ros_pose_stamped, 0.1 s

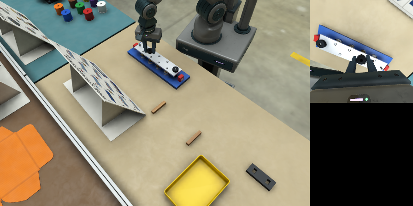R 376 -157 110, 0 1 -100, 29 -96 -1, 29. Base. Camera 1035 323 883, -45 -32 -83, -53 85 -4
pose: {position: {x: 0.3763, y: -0.1566, z: 0.1099}, orientation: {x: -0.990, y: -0.144, z: -0.003, w: 0.006}}
gripper: {position: 0.0289}
base: {forward: 0.0000, left: 0.0000, turn_left: 0.000}

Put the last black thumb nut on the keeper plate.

pose: {position: {x: 0.3494, y: -0.2125, z: 0.1048}, orientation: {x: -0.981, y: -0.196, z: -0.002, w: 0.006}}
gripper: {position: 0.0002}
